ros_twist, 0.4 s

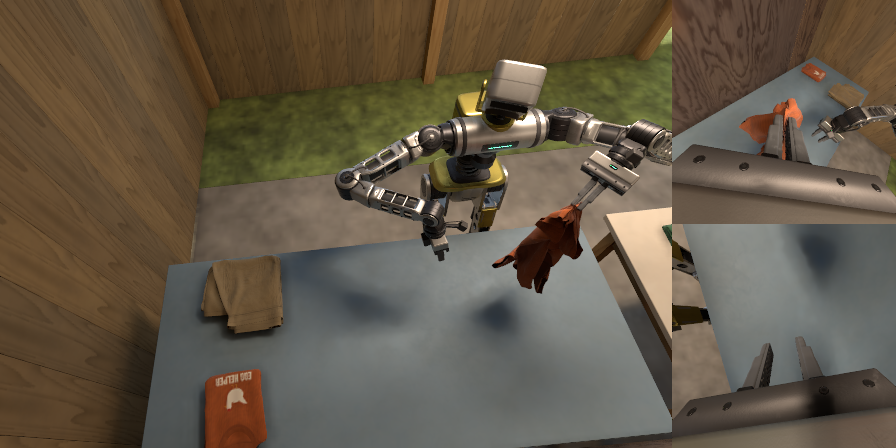R 360 -224 215, 17 21 -96, 98 4 18, 32. L 452 39 585, 47 -71 -53, -83 -55 0, 6. Base. Camera 934 -557 1426, -52 0 -85, 11 99 -6

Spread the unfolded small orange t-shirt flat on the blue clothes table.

right_twist: {linear: {x: 0.000, y: 0.000, z: 0.000}, angular: {x: 0.00, y: 0.00, z: 0.00}}
right_gripper: {position: 0.032}
left_twist: {linear: {x: 0.000, y: 0.000, z: 0.000}, angular: {x: 0.00, y: 0.00, z: 0.00}}
left_gripper: {position: 0.006}
cmd_vel: {linear: {x: 0.000, y: 0.000}, angular: {z: 0.000}}
